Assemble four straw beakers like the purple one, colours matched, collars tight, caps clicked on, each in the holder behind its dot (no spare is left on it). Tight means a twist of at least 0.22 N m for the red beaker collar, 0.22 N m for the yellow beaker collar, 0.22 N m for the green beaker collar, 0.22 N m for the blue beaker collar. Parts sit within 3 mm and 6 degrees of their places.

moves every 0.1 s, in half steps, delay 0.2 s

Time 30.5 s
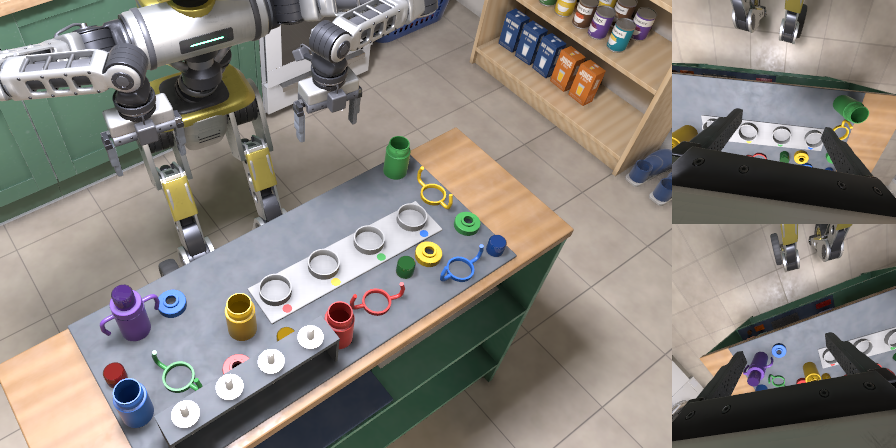C552 R421726463500600500588500548110e350684466 L503737499500600500588500548110e547692556

hold
B501500506
B502500521
B504500539
R503500500 B505500551
R503500500 L501500502 B506500555
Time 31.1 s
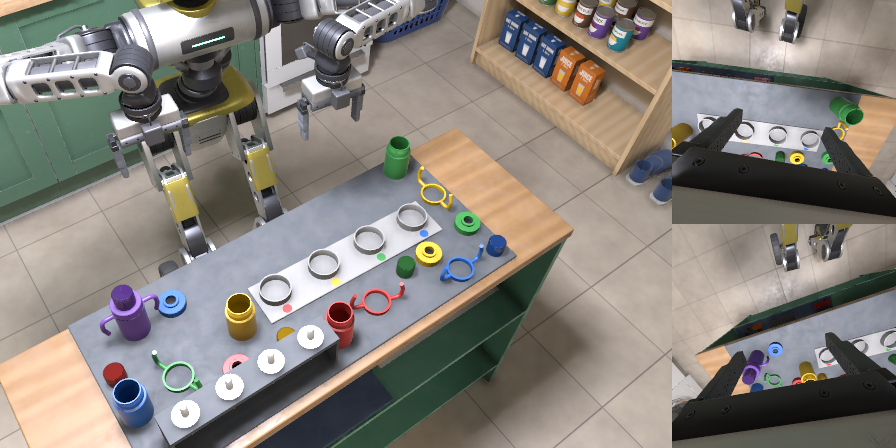C552 R425726462500600500585500552110e353684463 L505737502500600500586500552110e547692558

L501500502 B506500549
B504500536
B502501518
L497500500 B506501504
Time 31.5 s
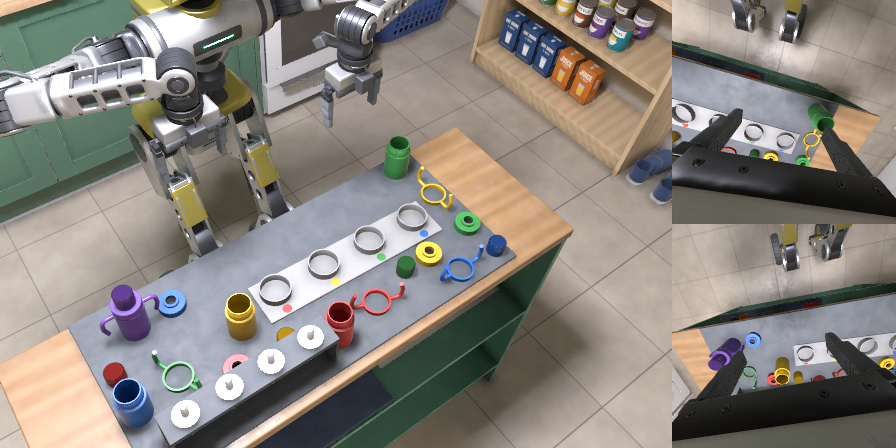C552 R443726461500600500576500565110e371684451 L516737514500600500577500564110e548692576

R497500500 B515500498
B520499499
L502502496 B515500500
B506500494
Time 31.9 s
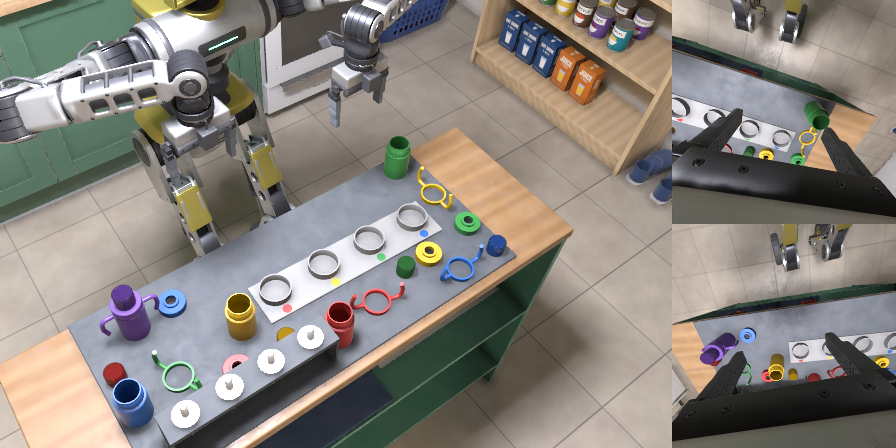C552 R447726458500600500575500566110e376684447 L519737512500600500576500565110e550692577

B502500481
B502500469
L499500496 B503500468
L500500497 B502500480
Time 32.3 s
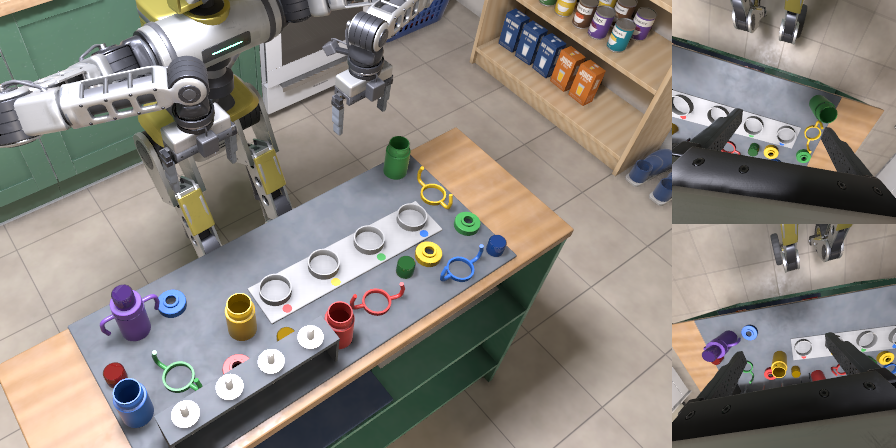C552 R445726456500600500578500563110e376684445 L519737506500600500578500563110e553692571

L501500502
hold
hold
hold
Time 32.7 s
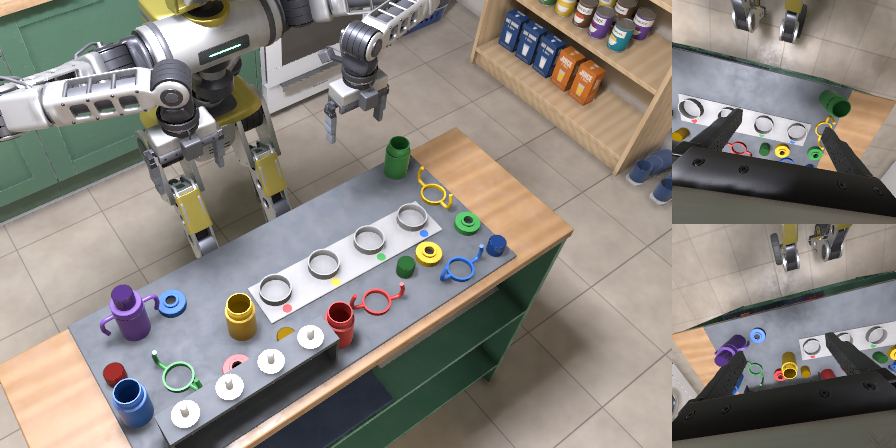C552 R441726454500600500581500559110e370684448 L517737501500600500581500559110e554692562

hold
hold
R507512487 L513512510501498502500
R516528469500502500500 L529526523502496503500
R529548444500506500500 L552546540507494505500
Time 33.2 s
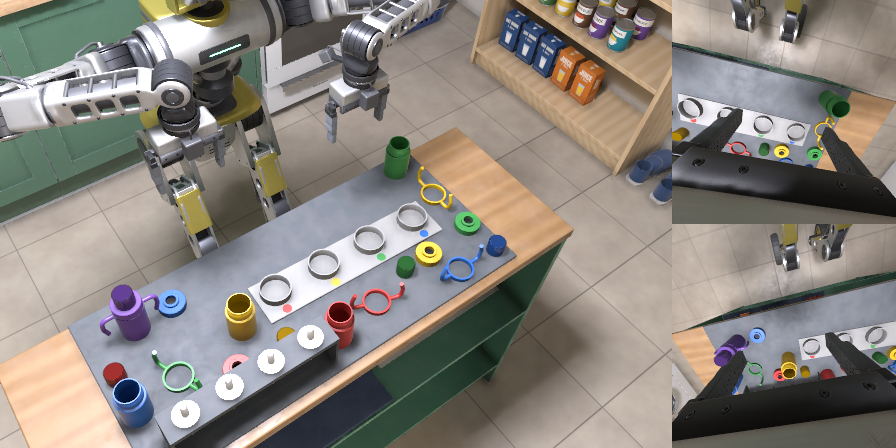C552 R441726454500600500581500559110e370684448 L517737501500600500581500559110e554692562

R541566422500508500464 L569564555508490507464
R546578410500508500500e545524477 L581574564509488508500
R550582405500508500500e552524479 L583574567511488507500
R550582405499508498500e558528480 L571566558509490505500
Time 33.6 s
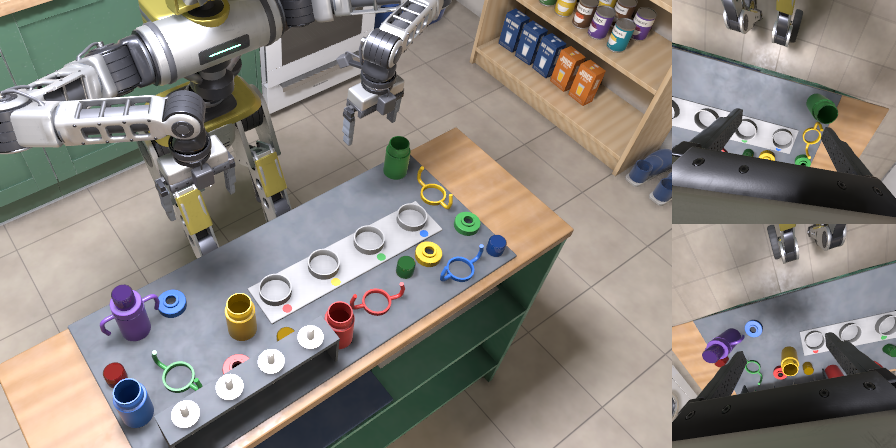C552 R447736443500600500583500556104e375688445 L528746510496600504578501563104e557699574

R548582406499508498500 L556552545505492503500
R541570417497508500500 L533532525504496502500
R534556433497506500500 L513520510
R522538460 L502514503
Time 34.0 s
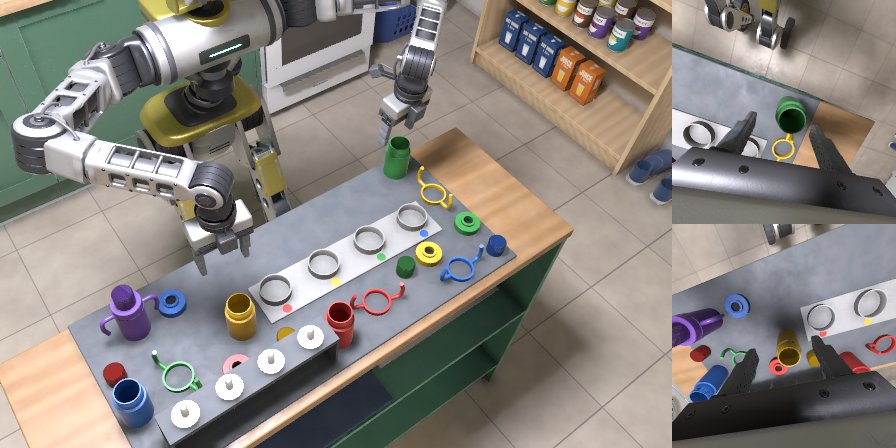C552 R457752425500600501586500551074e389694440 L542760521491599509573501568074e558707589

R509522483 L500514500
R502516496
R502516499 L500502500
R500510500
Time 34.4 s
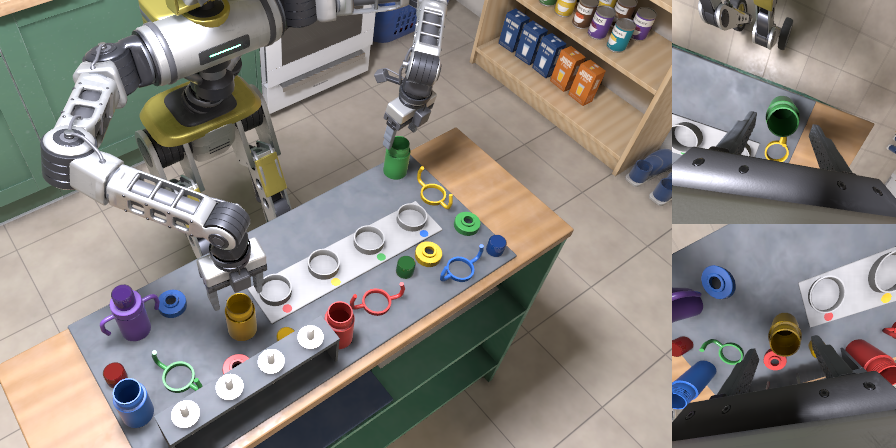C552 R463763413500600500587500548074e397700439 L545765524490599510573500569074e558709590

R500502500
hold
hold
R500510500
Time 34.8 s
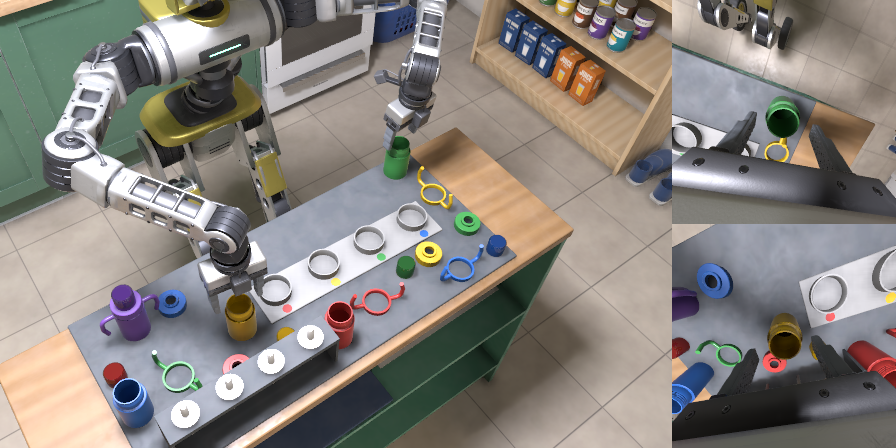C552 R463766413500600500587500548074e397701439 L545765524490599510573500569074e558709590

R500522500
R500538500502502499500
R503550500
R500546500
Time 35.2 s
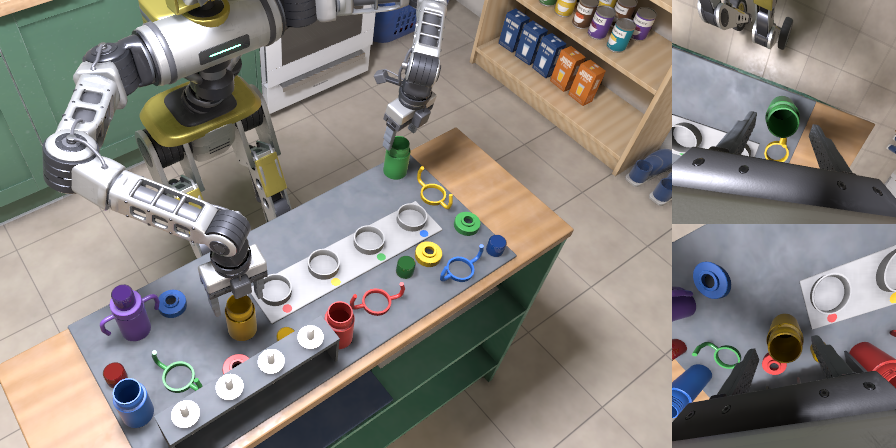C552 R463769412500600500588500548074e397702438 L545765524490599510573500569074e558709590

R500534500500500500460
R500518500500500500460
R501506502500500500460
R500506500500500500490
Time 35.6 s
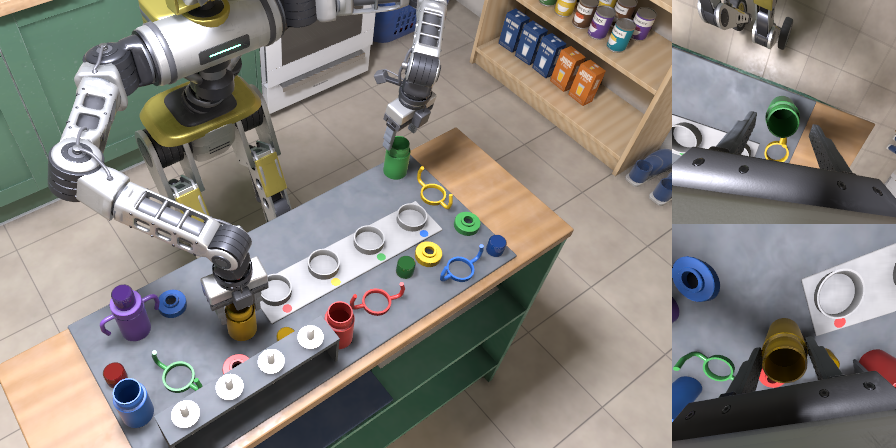C552 R463777412500600500588499548057e397706438 L545765524490599510573500569074e558709590

R500506500500500500490
R500506500500500500490
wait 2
R500502500
R500488500
R502468503e501480502
R516446513e507466505
R531442529e519468505
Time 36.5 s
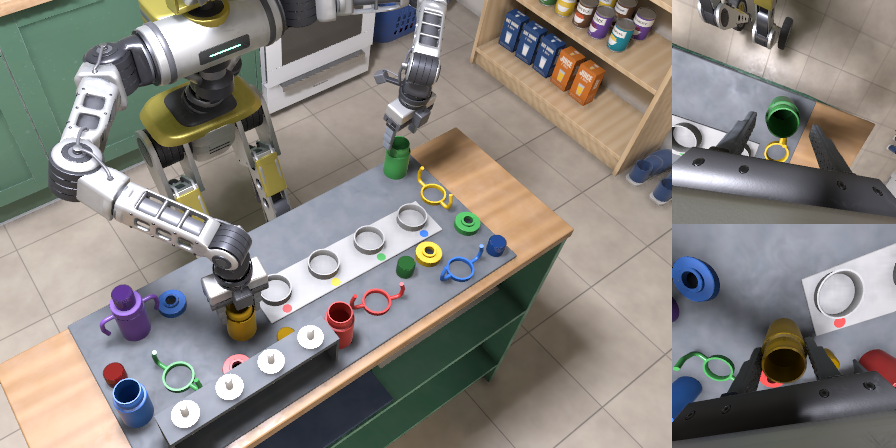C552 R463777412500600500588500548057e397706438 L545765524490599510573500569074e558709590

R558462554
R581486576
R594496587
R599500590
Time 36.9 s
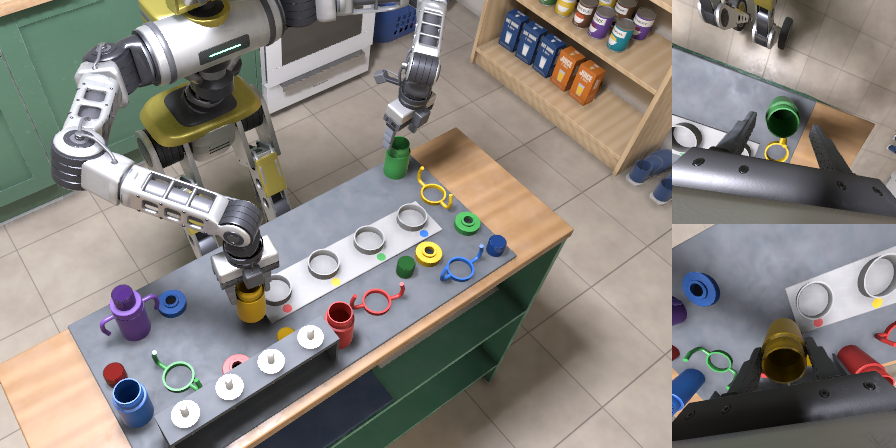C552 R470766419500600500588500548057e402700439 L545765524490599510573500569074e558709590

R599500590
R594500587e587496533
R573500570
R550500547
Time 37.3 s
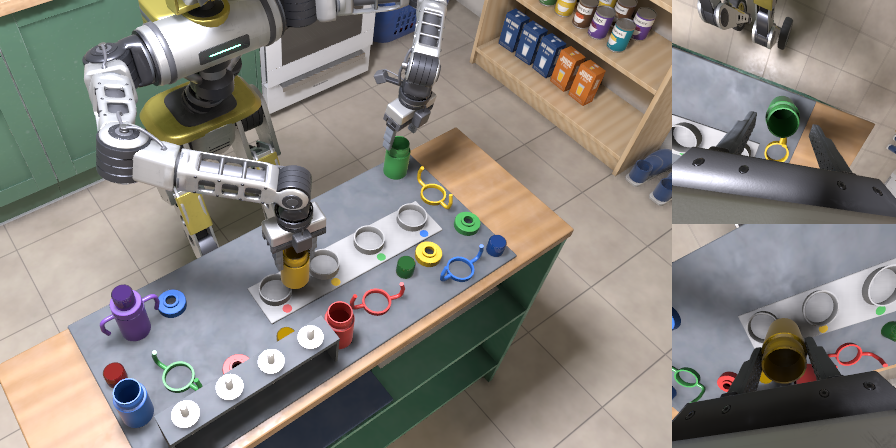C552 R491766439500600500588500548057e420700443 L545765524490599510573500569074e558709590

R526508523
R508516507
R500514500
R500508500
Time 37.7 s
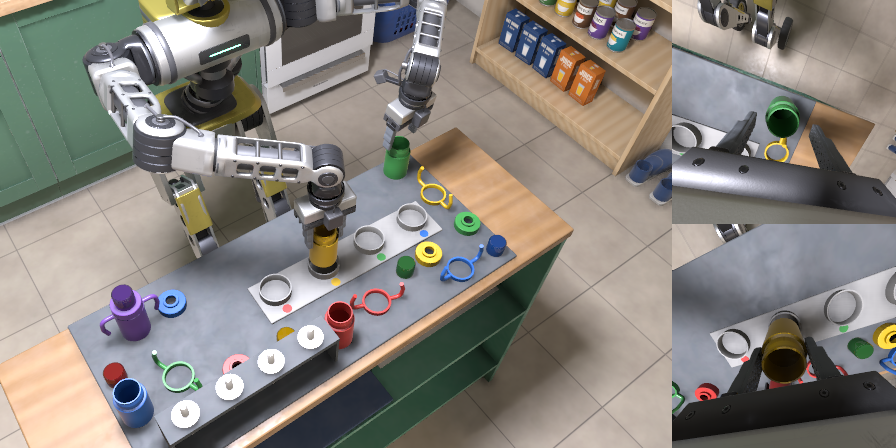C552 R503767451500600500588500548057e432700449 L545765524490599510573500569074e558709590

hold
hold
hold
R500504500 L500510500
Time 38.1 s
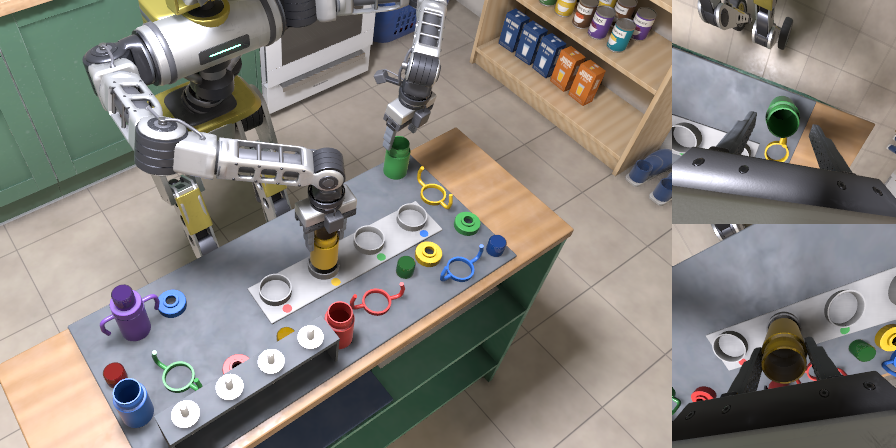C552 R503769451500600500588500548057e432701449 L545765524490599510573500569074e558709590

R500510500 L500522500
R500520500 L500540500
R500526500498498501500 L502552499
R500526500 L502546499500498500500e501506494
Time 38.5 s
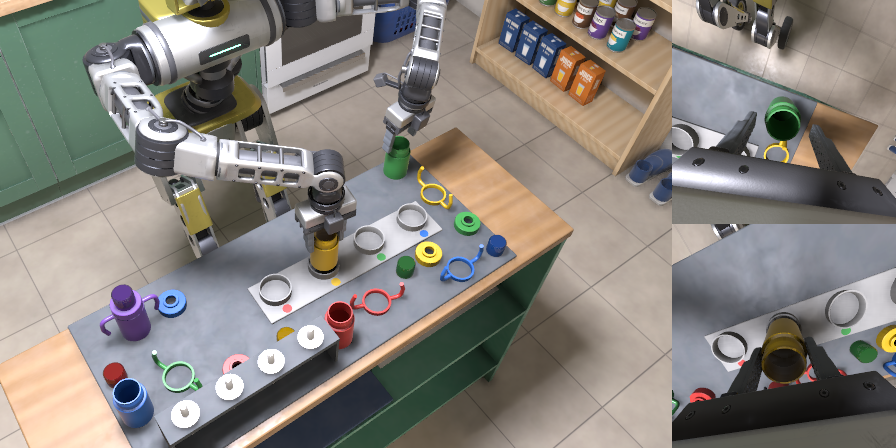C552 R503770451500600500588499548057e432701449 L545768524490599510573500569074e558710590

R500522500500500500500 L500532500499498498460
R500514500 L499516498499500498460
R500506500 L500508500500500500460
L500508500501500502490
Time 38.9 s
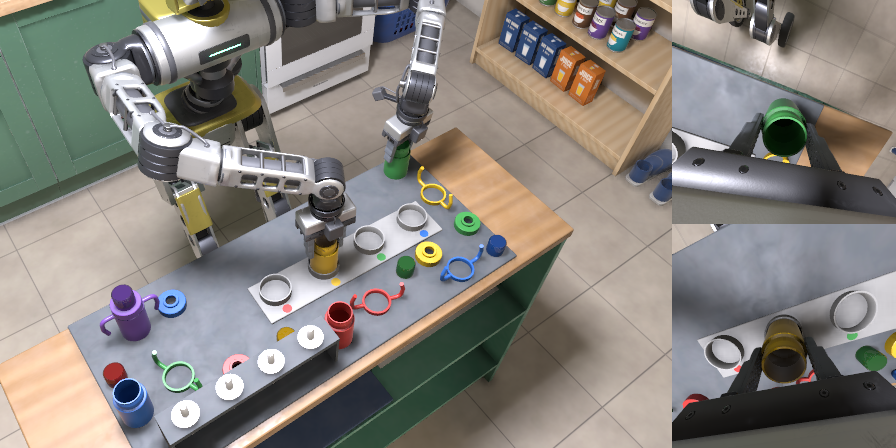C552 R503776451500600500588500548057e433704449 L545777523491599510572500569057e558711589

R500502500501500502513 L500508500500500500490
L498508501500500500490
R502502499500500500500
hold
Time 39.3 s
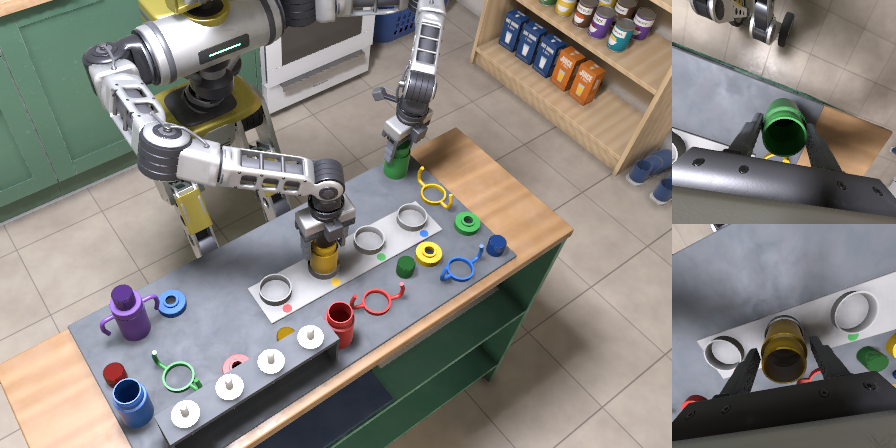C552 R503776451500600500588500548070e433705449 L545777523491599510572500569057e558711589

R500500500 L500506500
L500490500
R500496500 L498470497
R500480500 L494450482
R500462500 L486444460
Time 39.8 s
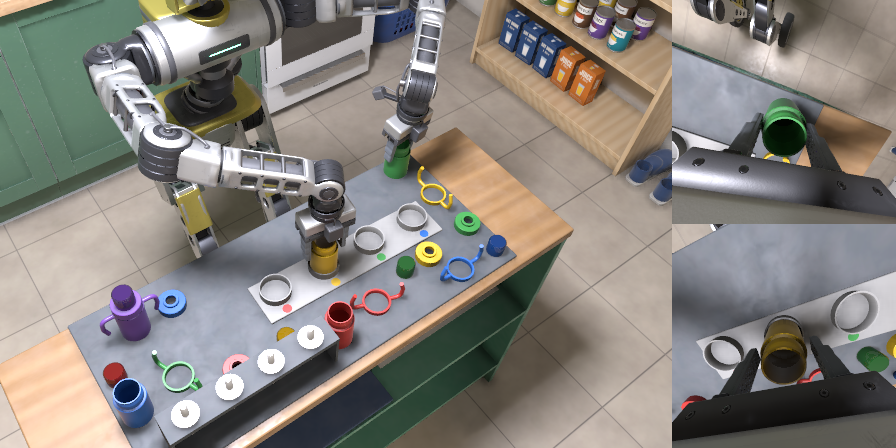C552 R503776451500600500588500548070e433705449 L545775523490599510572500569057e558711589

R499444498 L476462425
R496436495500506500500 L465486395
R485454484500524500500 L460498379e488488375
R468482469500546500500 L458500373e474488370
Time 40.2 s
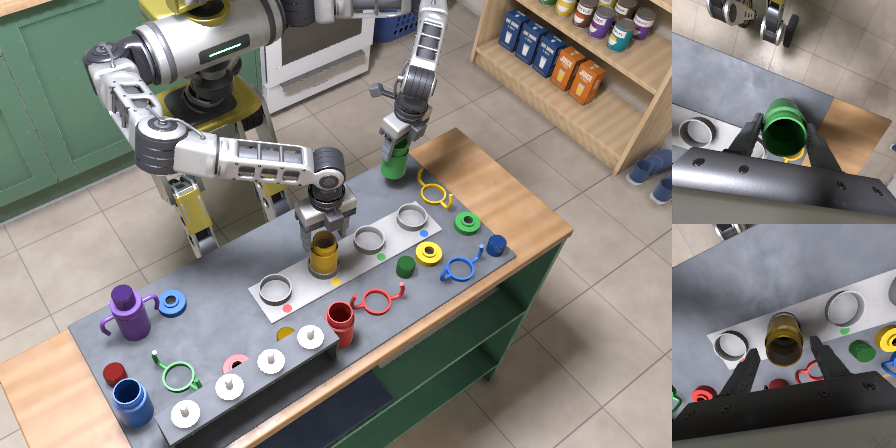C552 R503766451500600500588500548070e432701449 L541766511490599510572500569057e559708580

R449496451501572502500 L458500370
R436498438501592502500e441482480 L459500374
R430500433500602500500 L465500395
R428500435498604501500 L472502420
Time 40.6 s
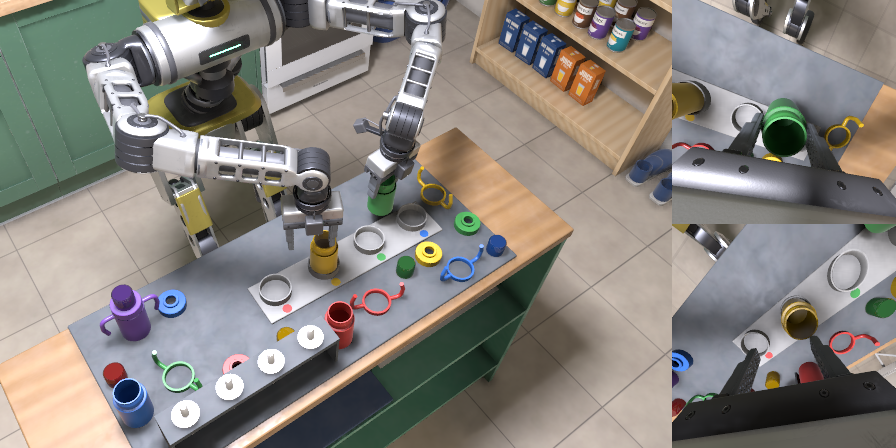C552 R495762442500600500600500506070e425697446 L533766483490599511572500569057e554706551

R428500435500604503500 L486506453
R430500433500604500504 L498512481
R428500432500604500500 L502514496
R428500432500604500500e451490496 L500512500
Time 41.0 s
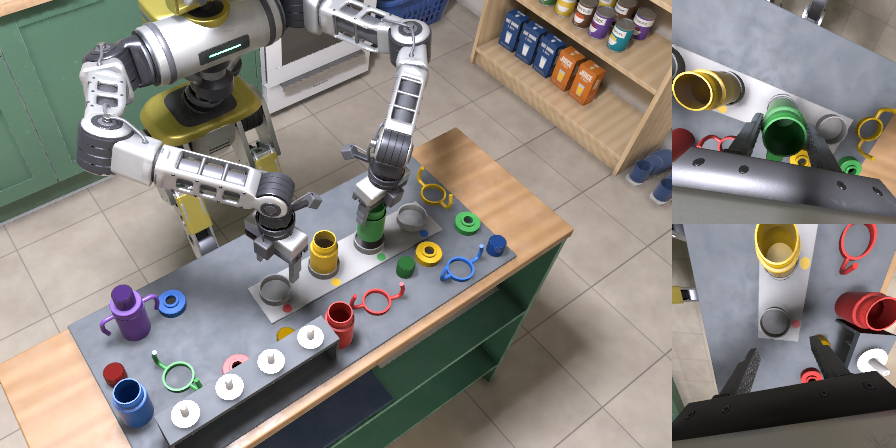C552 R479762427500600500574500433070e411694442 L528767468490599510572500569057e545708534

R428500432498604501500 L500508500
R430500433498604501500
R430500433500604500500
R428500432500604500500
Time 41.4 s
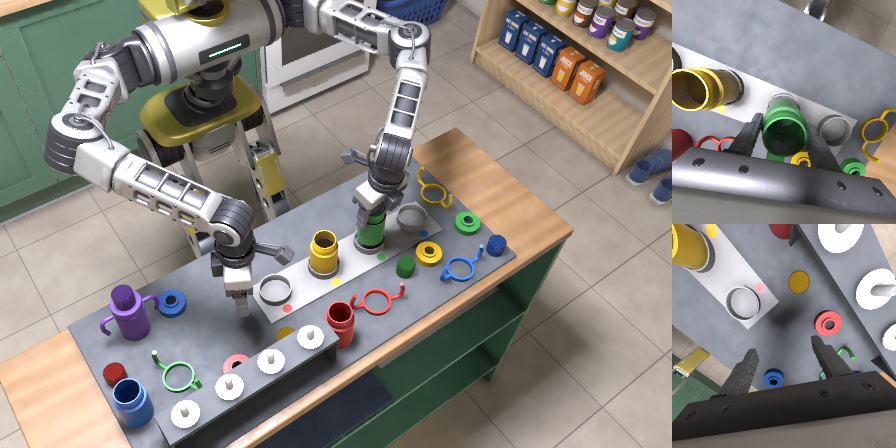C552 R463762412500600500504500400074e400693441 L528769468490599510572500569057e544709533

R427500433501604502500
R430500433501602502500e478516497
R432504436498598501500
R440512443498588501500
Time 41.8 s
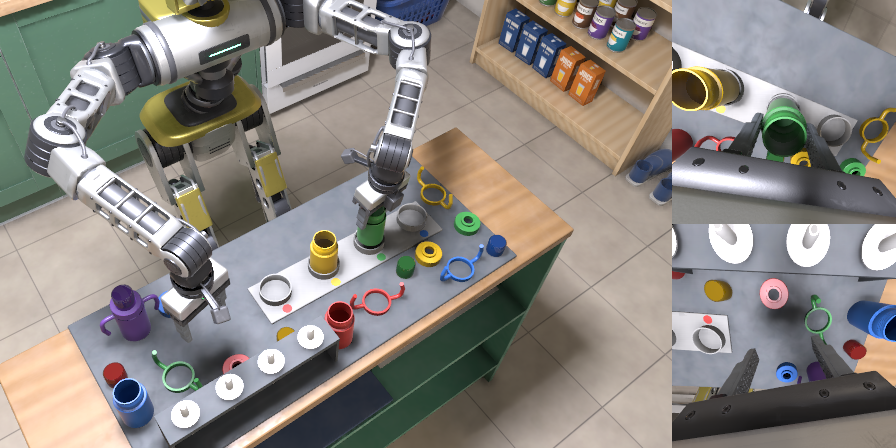C552 R448762397500600501431501428074e392694440 L528769468490599510572500569057e544709533

R458534459498564501500e497530492
R473556475498538501500e500538490
R489560489500516500500
R498548497500504500500
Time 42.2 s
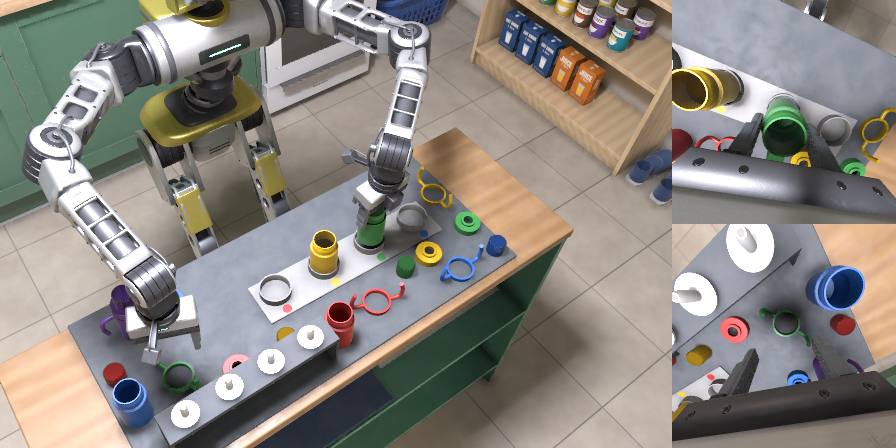C552 R436767386500600500403500477074e389699439 L528769468490599510572500569057e544709534

R501526502
R500508500
hold
hold
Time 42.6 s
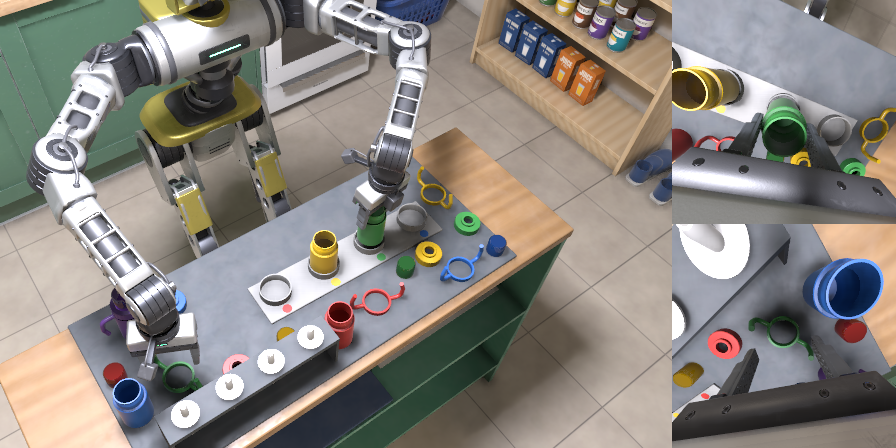C552 R436776385500600500402500482074e390704438 L528769468490599510572500569057e544709534

R503510500 L498504501
R504522502 L500508503
R504540502499498498500 L501516502
R500554500 L500522500
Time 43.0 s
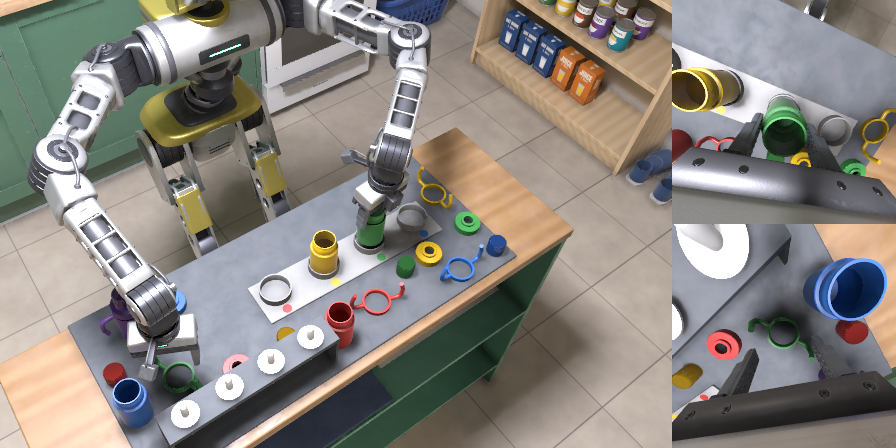C552 R436777385500600500402500481074e390705438 L528769468490599510572500569057e545709534

R499558498500500500500 L500524500
R500550500 L500520500
R501532502 L500512500
R500516500 L500506500
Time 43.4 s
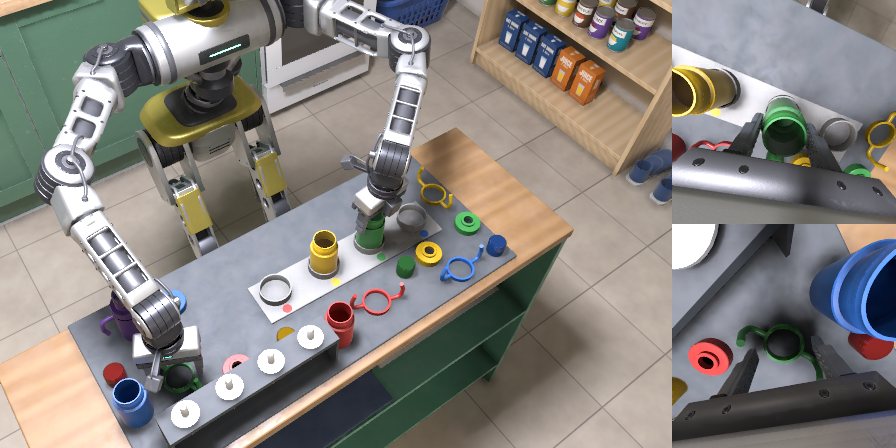C552 R436789385500600500402500481074e392710438 L528774468490599510572500569057e545711534

hold
R500502500500500500460 L500502500500500500513
R500500500500500500460
R500500500500500500460
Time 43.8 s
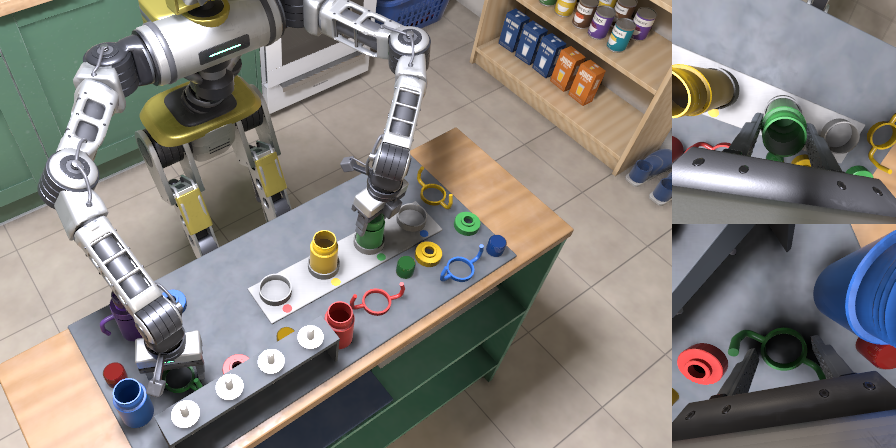C552 R436792385500600500402500481074e393712437 L528775468490599510572500569057e545712533

R500500500500500500490
R500500500500500500490
R500500500500500500490
L500496500
L500480500
R500498500 L500462500
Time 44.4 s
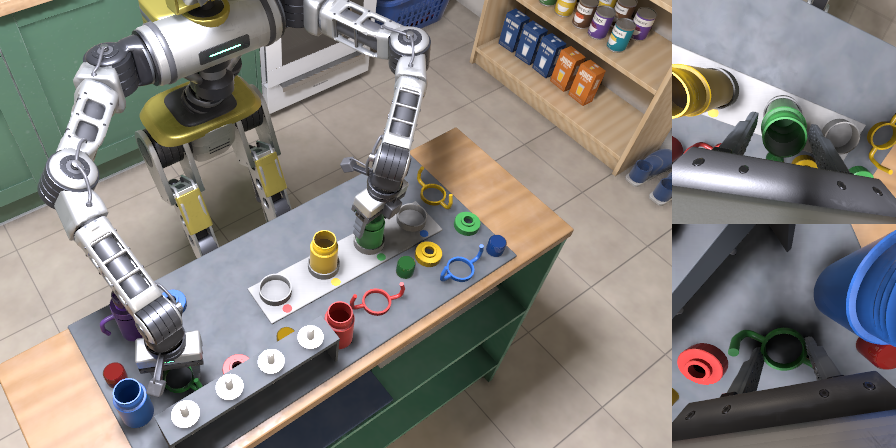C552 R436792385500600500402500481057e393712437 L528775468490599510572500569070e545712533

R500482500 L500444500
R501458502 L498432497501496502500
R508424507502492493500 L488444491499482508500
R518394516505480483500 L479464483497466515500
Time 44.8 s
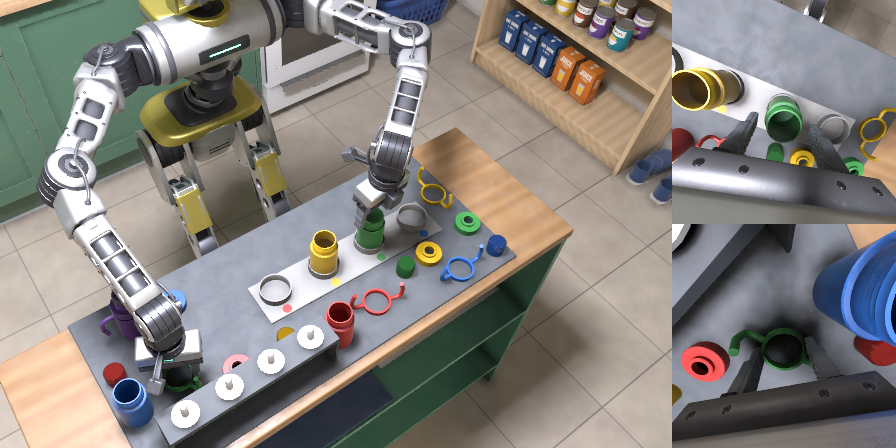C552 R436789385500600500402500481057e392712438 L528766468490599510572500570070e545708534

R532374531506462469500 L469470474500446526500
R547370544505448458500 L458466467502430534500
R554392549500440449500 L453464463508424539500e499506498
R556418552497438444500 L455464462513426543500e496502495
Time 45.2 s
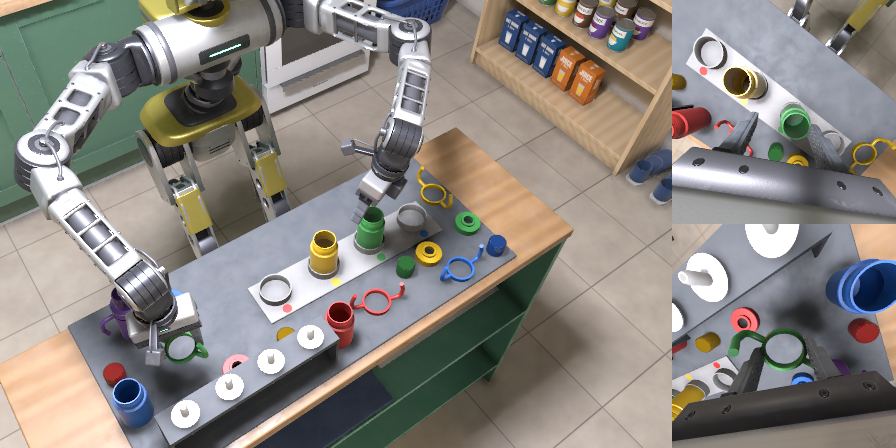C552 R440769389513599503407513466057e384703439 L523758464477597505551508585070e544706533

R555440551491440441500e457512511 L453462460519428546500e498508494
R554450552487444439500 L456460461523432548506
R554450552480448436500 L457458462528436549500
R555452551475452436500 L455458462534440552500
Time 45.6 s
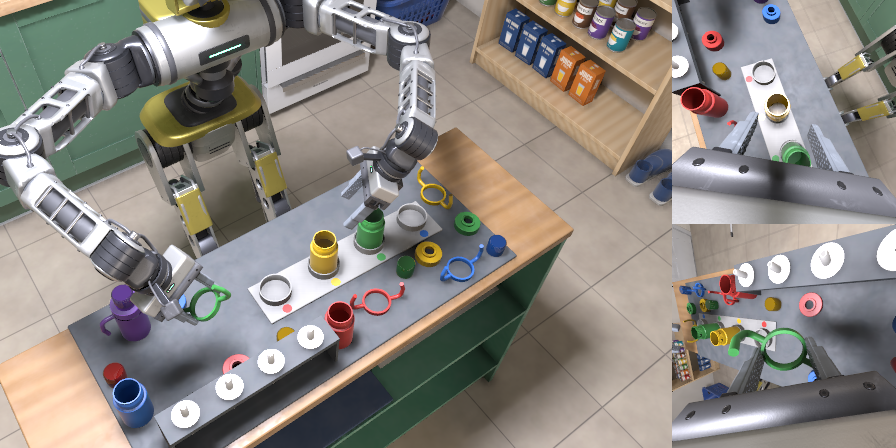C552 R453748401551584516450545426057e373702441 L512748455445583490487503599070e544708532

R552452550469456435500 L455458462538444554500
R551450549466462435500 L457458462542448556500
R550448550464468432500 L459456464546454558500
R550448550461472431500 L459456464550460560500
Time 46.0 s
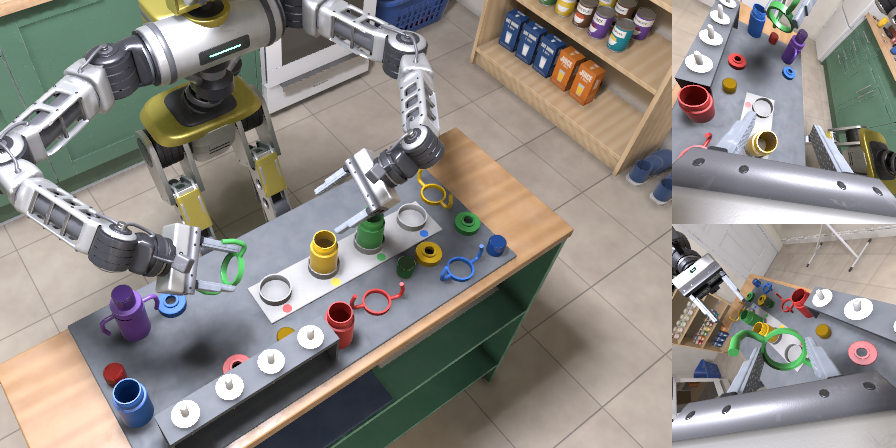C552 R464738412576560525497542409057e366709443 L504740447425563480454472584076e542712530

R547448547458480431500 L460456463553466560500
R544450547458486434500e501538502 L462456464554472562500
R534460537465492446500 L463456466554480562500
R524472527473496460500 L467460468550486557500
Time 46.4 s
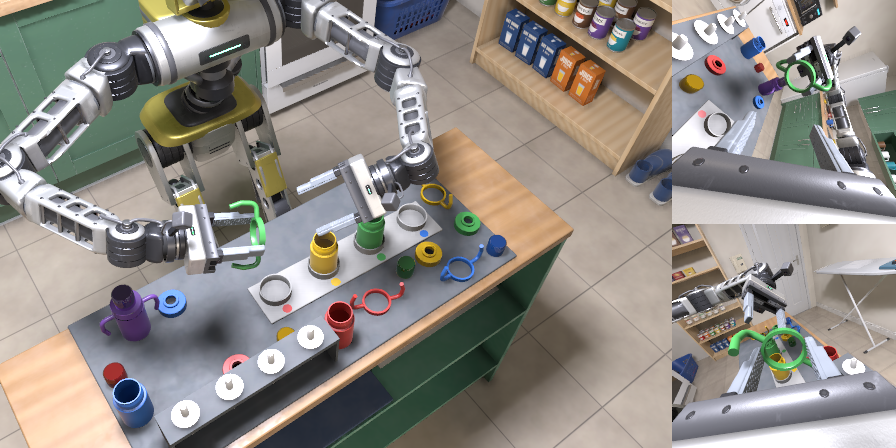C552 R476725424593519531531501405057e363718445 L494729438409529471460419544076e538717526

R513486513485498478500 L476470476537492544500
R504494505 L484480487524496530500
R501498502499500498500 L492490493511498514500
hold
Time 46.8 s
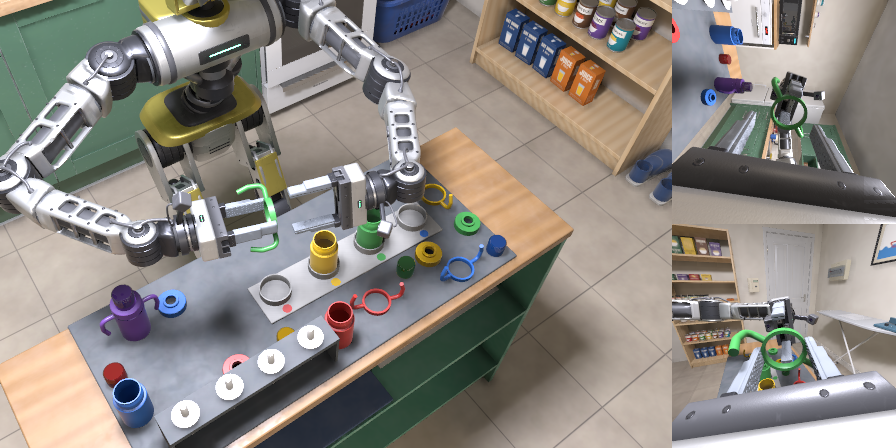C552 R480720429595500532531478408057e364724445 L487721432405503468493401511076e533721521

L500500500500500500500
hold
L500500500
L494498499
L485496497
L474496493
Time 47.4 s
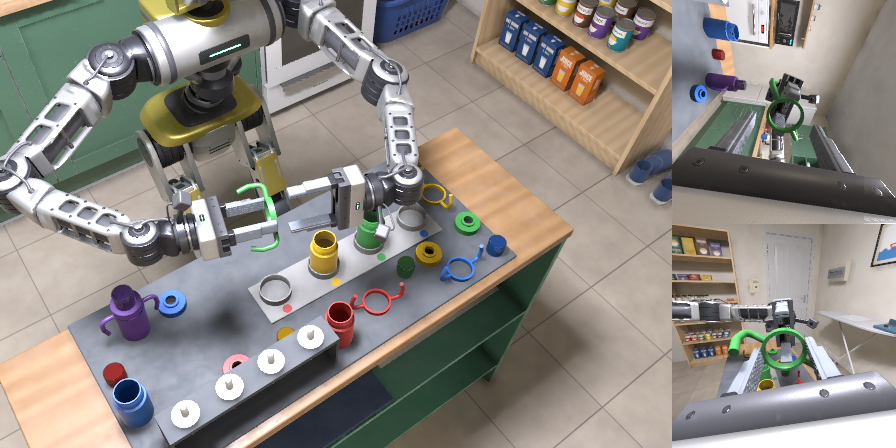C552 R480720429595500532531477408057e364724445 L487720431405500468497400508076e532722521

L467500490
L470500491
L477500493
L488500497
